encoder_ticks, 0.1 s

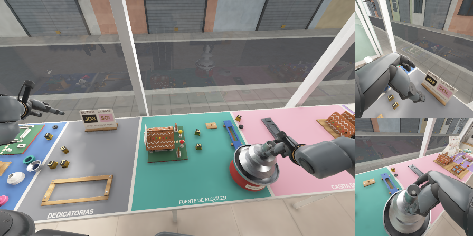R joints -18 65 10 126 -139 65 -98, 472 -321 230, 26 34 -90, 71 -70 -6, 26, tips 17 16 123, 26 71 125, 6 45 64, -14 43 56. L joints 43 124 -81 119 27 -29 154, 501 581 328, 56 -16 -81, -27 -96 0, 80, tips 17 2 124, 28 -95 125, 6 -95 124, -13 -40 67. Torso joints 723. Base. Camera 129 10 729, 69 8 -72, 11 -99 0
1847,2793,2161,3485,464,2787,937,26,17,16,123,26,71,125,6,45,64,-14,43,56,2532,3462,1125,3405,2351,1721,3801,80,17,2,124,28,-95,125,6,-95,124,-13,-40,67,723,0,0,2048

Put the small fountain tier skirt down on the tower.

1849,2792,2158,3484,462,2788,938,24,17,15,123,26,72,125,6,45,64,-14,43,56,2532,3461,1126,3404,2353,1720,3799,80,17,2,124,28,-95,125,6,-95,124,-13,-40,67,723,0,0,2048
